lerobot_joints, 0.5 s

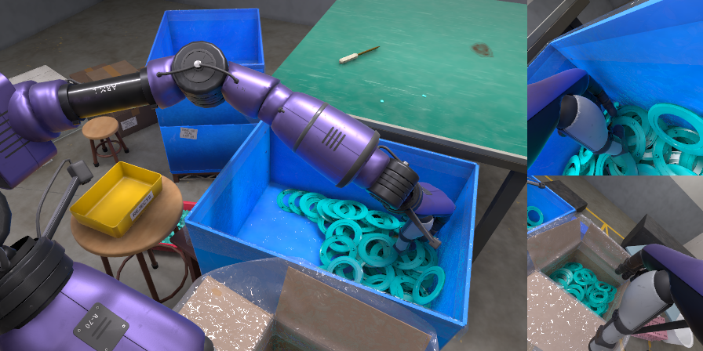R joints 133 8 -80 94 71 -98 83, 802 92 823, 0 0 -100, 100 0 0, 168, tips 26 -19 216, 37 182 218, 7 183 219, -22 184 213, -49 181 180. L joints -49 145 43 53 84 -57 82, 1100 726 516, 1 2 -100, -54 -84 -2, 10, tips 30 -56 196, 31 -109 199, 10 -76 130, -17 -70 116, -38 -69 104. Torso joints 41. Camera 986 -12 1379, -30 65 -69, 91 41 -1
{"right_j1.pos": 133.1, "right_j2.pos": 7.6, "right_j3.pos": -79.6, "right_j4.pos": 93.8, "right_j5.pos": 70.7, "right_j6.pos": -98.5, "right_j7.pos": 83.0, "right_grip.pos": 100, "right_thumb_x.pos": 26.2, "right_thumb_y.pos": -18.5, "right_thumb_z.pos": 216.2, "right_index_x.pos": 36.9, "right_index_y.pos": 182.3, "right_index_z.pos": 218.3, "right_middle_x.pos": 6.9, "right_middle_y.pos": 183.1, "right_middle_z.pos": 219.3, "right_ring_x.pos": -21.9, "right_ring_y.pos": 183.8, "right_ring_z.pos": 212.8, "right_little_x.pos": -49.1, "right_little_y.pos": 180.7, "right_little_z.pos": 180.0, "left_j1.pos": -49.1, "left_j2.pos": 144.6, "left_j3.pos": 43.4, "left_j4.pos": 52.7, "left_j5.pos": 83.7, "left_j6.pos": -57.4, "left_j7.pos": 81.9, "left_grip.pos": 6, "left_thumb_x.pos": 29.6, "left_thumb_y.pos": -56.1, "left_thumb_z.pos": 196.0, "left_index_x.pos": 30.6, "left_index_y.pos": -109.1, "left_index_z.pos": 198.6, "left_middle_x.pos": 10.3, "left_middle_y.pos": -76.1, "left_middle_z.pos": 129.7, "left_ring_x.pos": -17.1, "left_ring_y.pos": -70.4, "left_ring_z.pos": 115.5, "left_little_x.pos": -37.6, "left_little_y.pos": -68.5, "left_little_z.pos": 104.2, "t1.pos": 41.0}

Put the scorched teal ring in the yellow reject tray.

{"right_j1.pos": 133.1, "right_j2.pos": 7.5, "right_j3.pos": -79.6, "right_j4.pos": 93.7, "right_j5.pos": 70.7, "right_j6.pos": -98.5, "right_j7.pos": 83.0, "right_grip.pos": 100, "right_thumb_x.pos": 26.1, "right_thumb_y.pos": -18.5, "right_thumb_z.pos": 216.2, "right_index_x.pos": 36.9, "right_index_y.pos": 182.3, "right_index_z.pos": 218.3, "right_middle_x.pos": 6.9, "right_middle_y.pos": 183.1, "right_middle_z.pos": 219.3, "right_ring_x.pos": -22.0, "right_ring_y.pos": 183.8, "right_ring_z.pos": 212.8, "right_little_x.pos": -49.1, "right_little_y.pos": 180.7, "right_little_z.pos": 180.0, "left_j1.pos": -49.5, "left_j2.pos": 144.6, "left_j3.pos": 43.2, "left_j4.pos": 52.7, "left_j5.pos": 83.2, "left_j6.pos": -56.7, "left_j7.pos": 82.6, "left_grip.pos": 6, "left_thumb_x.pos": 29.5, "left_thumb_y.pos": -56.0, "left_thumb_z.pos": 196.0, "left_index_x.pos": 30.7, "left_index_y.pos": -108.5, "left_index_z.pos": 198.4, "left_middle_x.pos": 10.8, "left_middle_y.pos": -76.0, "left_middle_z.pos": 129.9, "left_ring_x.pos": -18.0, "left_ring_y.pos": -70.1, "left_ring_z.pos": 115.3, "left_little_x.pos": -37.1, "left_little_y.pos": -68.5, "left_little_z.pos": 105.0, "t1.pos": 40.9}
